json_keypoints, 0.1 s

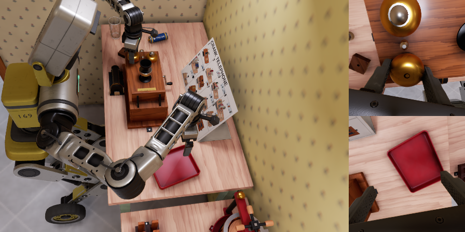R 460 -221 922, 0 0 -100, 0 -100 0, 110. L 325 230 876, 0 0 -100, -34 -94 0, 53. Base. Camera 253 -725 1844, 17 54 -83, 98 -16 10
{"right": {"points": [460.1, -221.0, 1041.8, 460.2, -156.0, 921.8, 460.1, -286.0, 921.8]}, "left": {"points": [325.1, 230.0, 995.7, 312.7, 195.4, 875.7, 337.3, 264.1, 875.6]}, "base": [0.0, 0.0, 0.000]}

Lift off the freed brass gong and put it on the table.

{"right": {"points": [460.1, -221.1, 1041.8, 460.2, -156.1, 921.8, 460.1, -286.1, 921.8]}, "left": {"points": [325.5, 230.7, 1029.3, 314.6, 201.1, 909.4, 336.1, 260.2, 909.3]}}
